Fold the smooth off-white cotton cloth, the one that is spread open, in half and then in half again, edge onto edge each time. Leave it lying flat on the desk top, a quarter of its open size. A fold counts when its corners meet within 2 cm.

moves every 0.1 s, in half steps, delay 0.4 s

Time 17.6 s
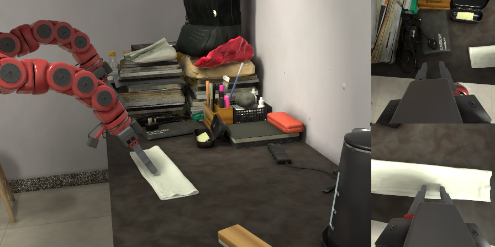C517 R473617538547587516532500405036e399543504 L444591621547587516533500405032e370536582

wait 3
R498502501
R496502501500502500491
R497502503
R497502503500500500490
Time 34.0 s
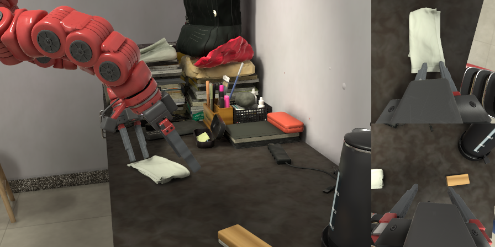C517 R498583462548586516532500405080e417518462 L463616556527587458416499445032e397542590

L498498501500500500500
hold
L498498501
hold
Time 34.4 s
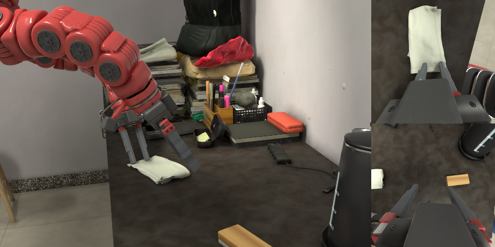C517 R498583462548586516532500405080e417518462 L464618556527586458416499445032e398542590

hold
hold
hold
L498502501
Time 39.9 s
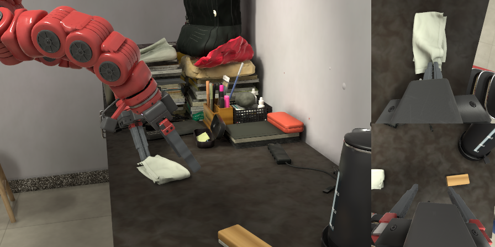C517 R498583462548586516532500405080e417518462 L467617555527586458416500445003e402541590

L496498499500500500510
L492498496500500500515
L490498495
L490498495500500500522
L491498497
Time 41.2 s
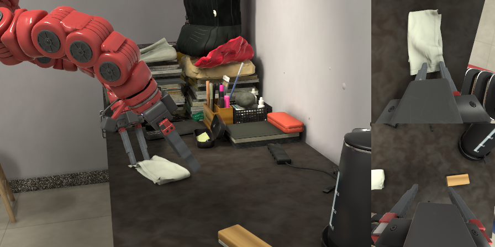C517 R498583462548586516532500405080e417518462 L464618553527586458416500445031e398542588

L497484505518500511500
L495484506519500513500
L498486507519500513500
L496490508516500512500
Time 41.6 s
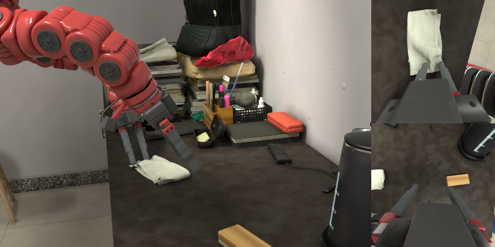C517 R498583462548586516532500405080e417518462 L464617553525588460416500445031e399542587

L494494508516500510500
L494494508513500508500
L496494508513500508500
L496494508511498509500
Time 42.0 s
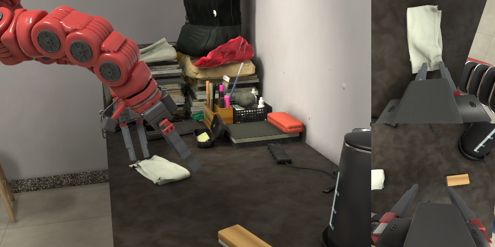C517 R498583462548586516532500405080e417518462 L464615554519594470416500445031e402539584

L496496508513500508500
L497496505513500507500
L495498506513500507500
L495498506511500509500
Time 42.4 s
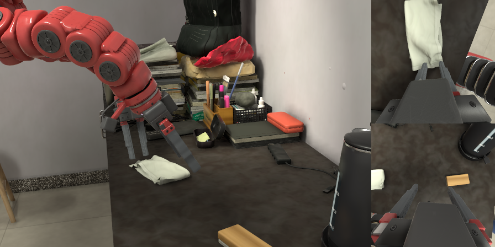C517 R498583462548586516532500405080e417518462 L463614555514597478416500445031e405537581

L494500508511500509500
L496500508513500508500
L495502506513500508500
L497502503513500508500
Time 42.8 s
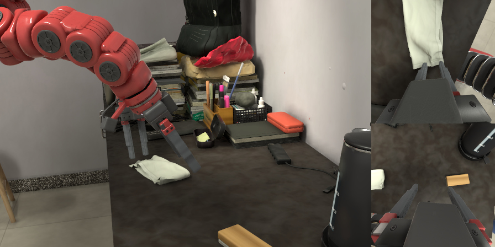C517 R498583462548586516532500405080e417518462 L463614556510598486417500445031e408536579

L497502503511500509500
L499502503511500507500
L499502503508500506500
hold
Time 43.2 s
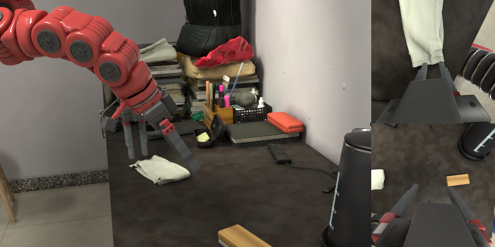C517 R498583462548586516532500405080e417518462 L462614557505600493417500445031e412534576

L498498501503500501500
hold
hold
hold
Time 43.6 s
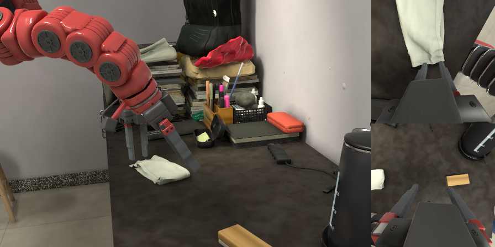C517 R498583462548586516532500405080e417518462 L462615557500600499417500445031e416532573

L498498501500500500494
L498502501
L498508501
L498510501
L496512501
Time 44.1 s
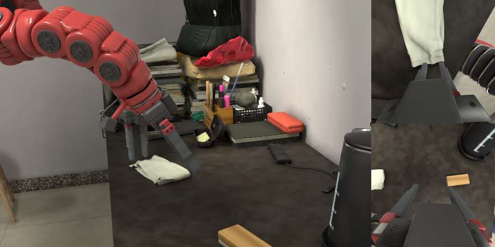C517 R498583462548586516532500405080e417518462 L462615557500600500417500445031e417532572

L496512501
L494512502
L496510501
L496510501
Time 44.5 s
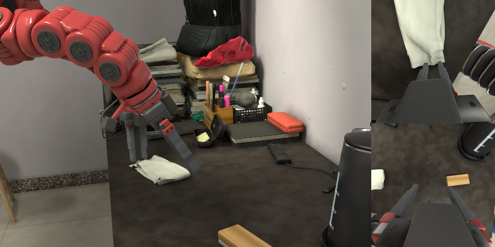C517 R498583462548586516532500405080e417518462 L462617557500600500417500445025e417532572

L498510501
L498498501
hold
hold
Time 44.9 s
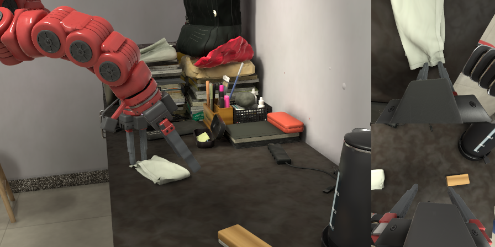C517 R498583462548586516532500405080e417518462 L462619557500600500417500445025e418532572

hold
hold
hold
hold
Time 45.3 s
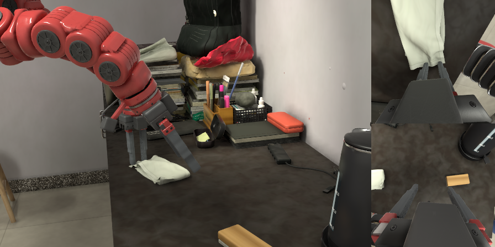C517 R498583462548586516532500405080e417518462 L462619557500600500417500445025e418532571

L499502503
L498502501499500498493
L496502499
L493502498500500500490
L491502499500500500494
L491502497500500500492
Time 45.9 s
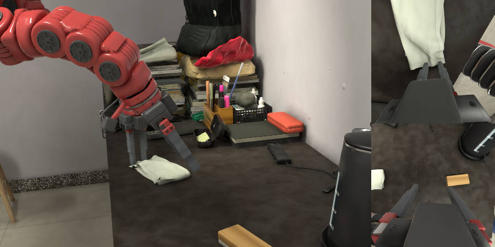C517 R498583462548586516532500405080e417518462 L462619557500600500417500445025e418532571

L491504497500500500496
L489502497500500500495
L489502497
hold
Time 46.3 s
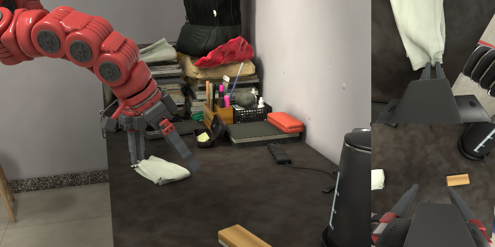C517 R498583462548586516532500405080e417518462 L462619557500600500417500445013e417532571

hold
hold
hold
L499490498
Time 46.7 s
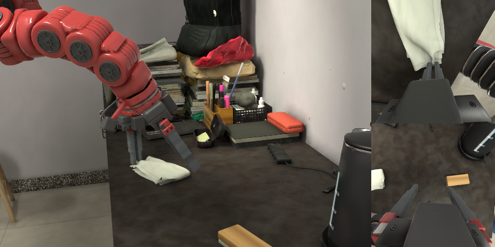C517 R498583462548586516532500405080e417518462 L460619556501600500417501445004e415533571

L501476496
L509450489
L517426480
L528406468
L533398458501500502500
L540402452
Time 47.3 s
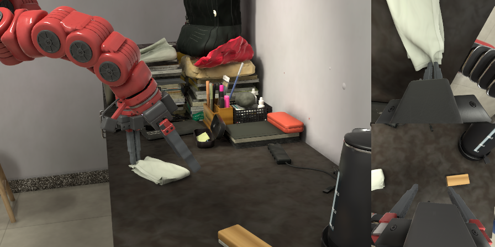C517 R498583462548586516532500405080e417518462 L460618555501600500417500445003e415533571

L540416452
L532438461
L523458472
L510476486
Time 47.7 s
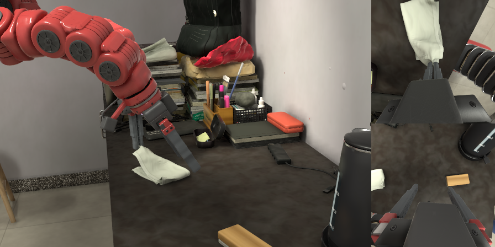C517 R498583462548586516532500405080e417518462 L463606552501600500417501445003e417528568

L501490496
hold
hold
hold
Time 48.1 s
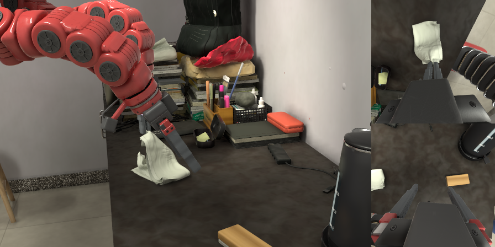C517 R499583462548586516532500405080e417518462 L470592543500600500417500445003e424520562

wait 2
L500486500497500499500
L504468501495500497500
L507438502492500494500
L509416508489500493500
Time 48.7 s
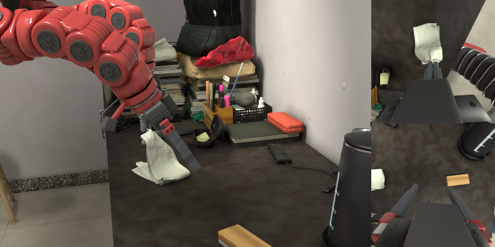C517 R498583462548586516532500405080e417518462 L471591542500600500417500445003e425519561

L507420510489500493500
L502440514492500494500
L502462512494500495500e512492545
L500464513495500497500e521486567
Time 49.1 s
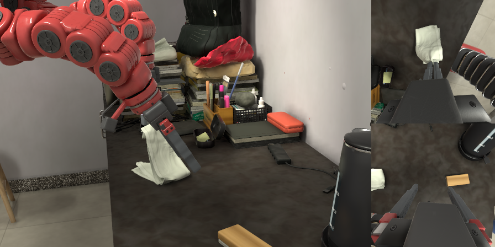C517 R499583462548586516532500405080e417518462 L472584542502600497417500445003e424518562

L498464513495500497500e525480574
L495460512e519474561
L495462512495500497500e514476550
L493454519492500496500e511470562
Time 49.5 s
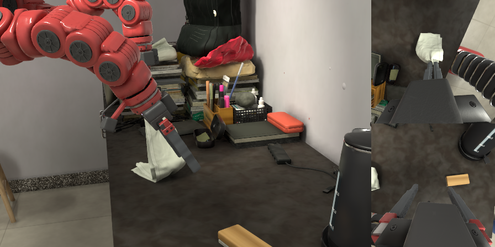C517 R498583462548586516532500405080e417518462 L472575544506600492417501445003e423516566

L488430535487500493500e506458592
L480406557484500490500e498444622
L471394570482502491500e490434637
L467392575482502491500e484426637
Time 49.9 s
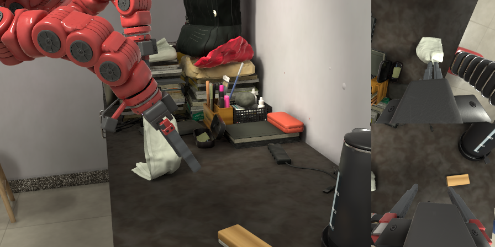C517 R499583463548586516532500405080e417518462 L472568546508599489417501444003e427513578

L469390575485502492500e482416629
L470390572487502493500e480406617
L473394563e487404594
L478404551e496418566
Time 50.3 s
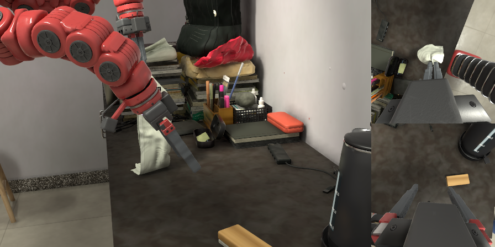C517 R498583462548586516532500405080e417518462 L469553555514597481417501445003e426505596

L488424535498500501500e504442541
L494448521
L497472511
hold
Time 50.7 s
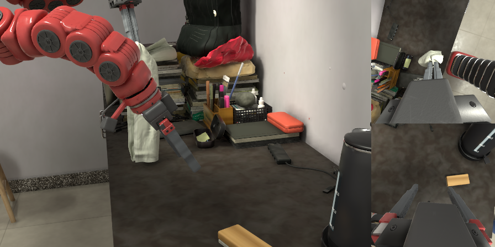C517 R498583462548586516532500405080e417518462 L465537566517595475417501445003e423489617

hold
hold
hold
hold
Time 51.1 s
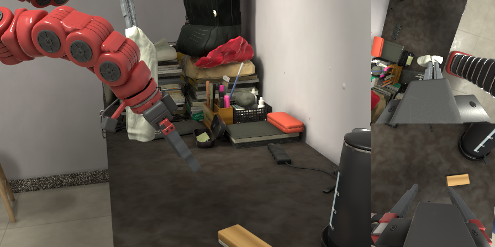C517 R499583462548586516532500405080e417518462 L464526571517595474417500445003e424481623

hold
hold
hold
hold
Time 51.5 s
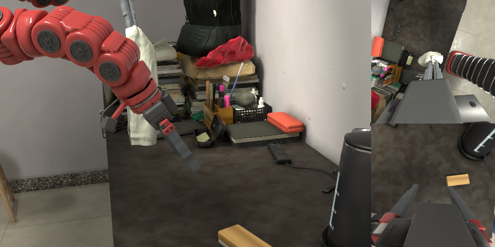C517 R498583462548586516532500405080e417518462 L464526571517595474417500445003e424481623

hold
hold
hold
hold
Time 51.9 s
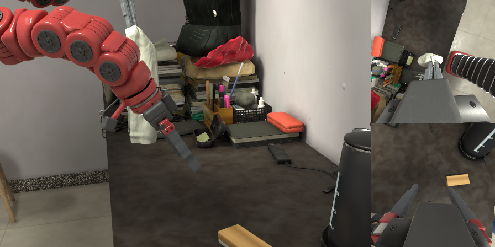C517 R498583462548586516532500405080e417518462 L464526571517595474417500445003e424481623

hold
hold
hold
hold
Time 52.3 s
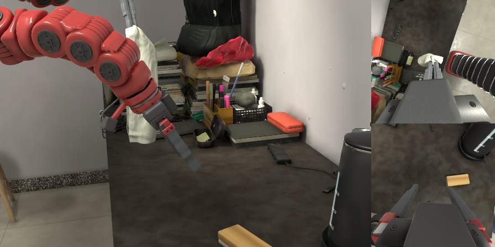C517 R498583462548586516532500405080e417518462 L464526571517595474417500445003e424481623

hold
hold
hold
hold
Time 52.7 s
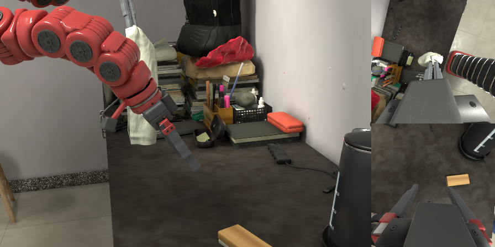C517 R498583462548586516532500405080e417518462 L464526571517595474417500445003e424481623

hold
L501506496
L505516488
L513530475
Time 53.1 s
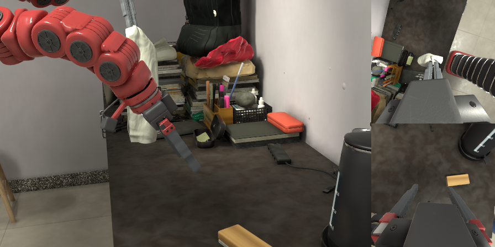C517 R498583462548586516532500405080e417518462 L464526571517595474417500445003e424481623

L524540461
L537548443
L545552429
L551552421
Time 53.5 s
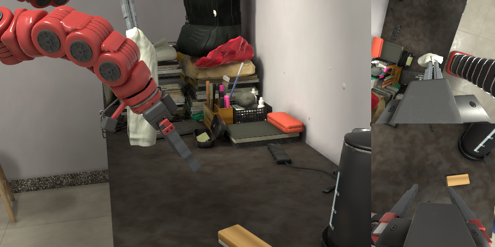C517 R498583462548586516532500405080e417518462 L464528570517595474416500445003e424482622

L554550418
L555550420
L553554421
L550560424
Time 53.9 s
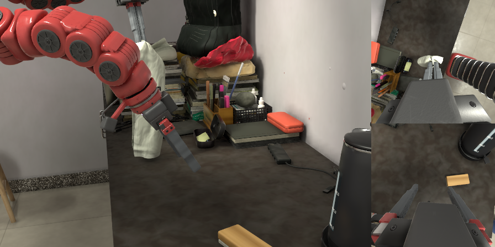C517 R498583462548586516532500405080e417518462 L471537559516595474416499445003e427487612

L547566429
L545574436
L542578439
L540582439499498496500
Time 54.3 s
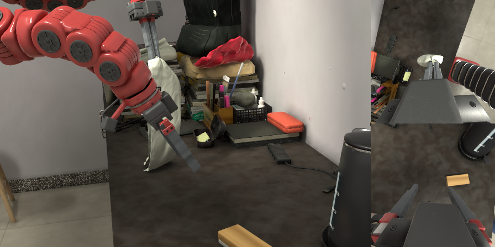C517 R498583462548586516532500405080e417518462 L481546545516595474416499445003e432493595

L538584442
L536588447
L533590450
L529584458
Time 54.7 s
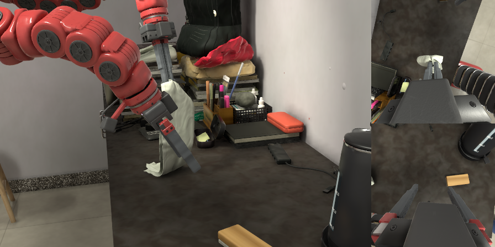C517 R498583462548586516532500405080e417518462 L488559533516595474416499445003e435499578

L522576462e537480424
L516554472501500497500e541474450
L509532482e537472470
L505514494e526478488
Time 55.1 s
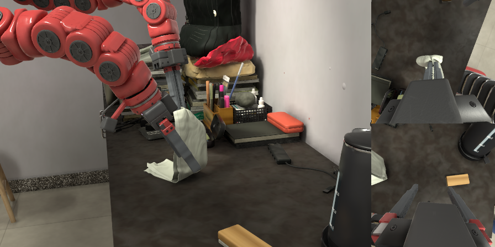C517 R498583462548586516532500405080e417518462 L495575523516595473417498445003e437501562

hold
L496498501
L496494501
hold
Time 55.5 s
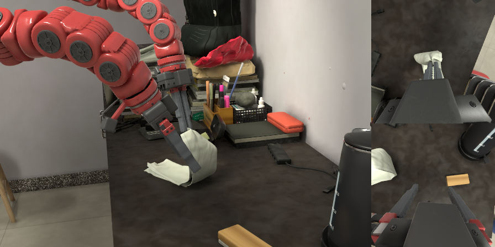C517 R498584462548587516532500405080e417518462 L498585518516595474417499445003e443498551

hold
hold
R492498507500500500497 L494498506501502497500
R483498514499498498490 L491498511503502495500
R468500527501496497500 L488502523503500491500e463522501
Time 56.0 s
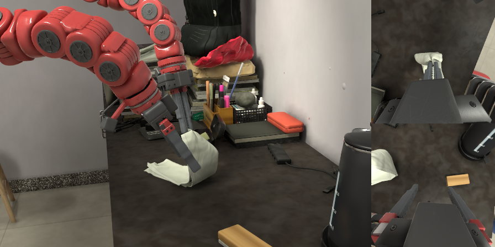C517 R499583462548586516532500405080e417518462 L498586518517595474417500445003e445496550

R456500539503494495487 L487504533504500486500
R441504558505492494500 L488508548505500482500
R428510571505490494488 L491508557508500479500
R423512583504488492500 L499510563509500474500
R421514588504486492488 L503514564508502472500e449552566
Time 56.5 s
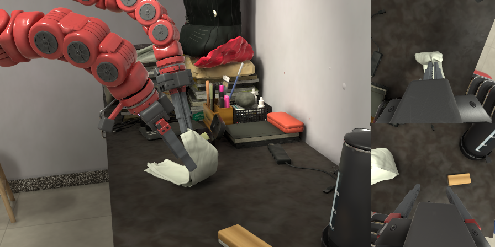C517 R497584464548586516532500405070e414519462 L498586519518595475416501445003e441498550

R422518591506486492500 L505520561508502472500
R425522595506486492488 L504524560508502472500
R429526595506486492500 L503528556505502475500
R434526598504486492489 L503530556504502480500
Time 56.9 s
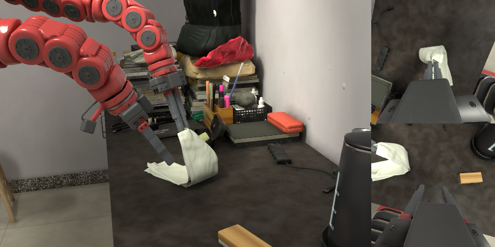C517 R485586476550584520538500407047e402521463 L496588529529593479417514445003e431507558

R439530594504486492500 L498534555498502488500
R449528591504488492495 L496536547496502493500
R453530586505488494500 L489536539493502498500
R464526580505490494495 L484536530494502500500
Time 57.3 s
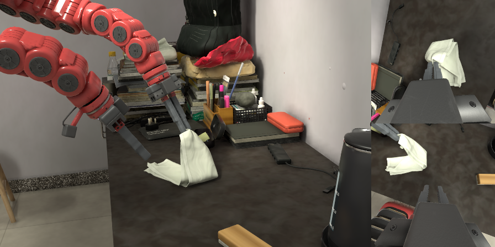C517 R474589490551582526544501410022e388525467 L497591538542589482420528447003e424515569

R466532580505490494500 L479536526492502502500
R469536583505490494500 L473540521491502505500
R478538591505488494500 L463544516487502512500
R489540600505488494500 L460544513483500520500
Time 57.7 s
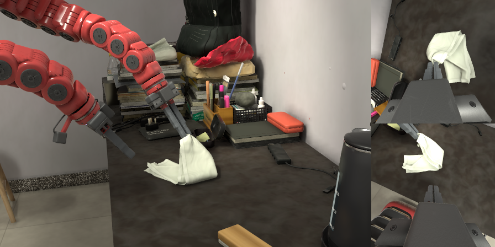C517 R463595508553579532551500414003e380529473 L497599547548586481421533448003e421521578

R501546602504488492500 L454544506481500527500
R512548599503488495500 L454538502481500527500
R520544584 L457532497482502524500
R527532567501496497500 L463524497486502521500
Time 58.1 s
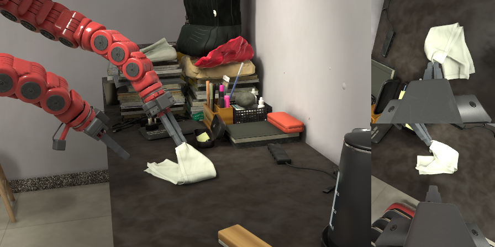C517 R459601522554576537556500417000e377536481 L493606551545586476420528447003e420526583

R523524545 L472516496490500516500
R520510529 L479510498495500510500
R508506512 L487504500497500505500
hold
